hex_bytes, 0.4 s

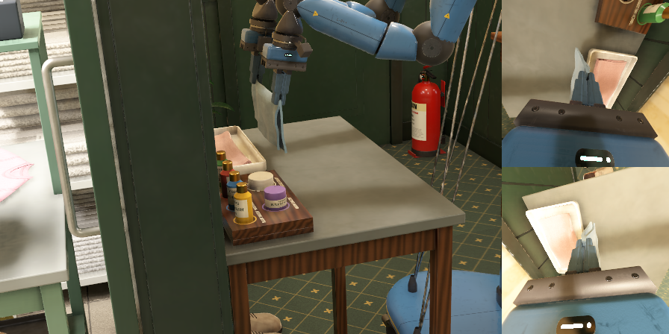R -22 482 1934, -20 98 -5, 95 21 23, 4. L 28 481 1723, -20 98 -5, -95 -21 -23, 4. Base. Camera 649, -3 35 94, 100 7 0

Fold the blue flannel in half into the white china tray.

80B7A780782D802801FFF7F685480B7DD805803FFF800800800
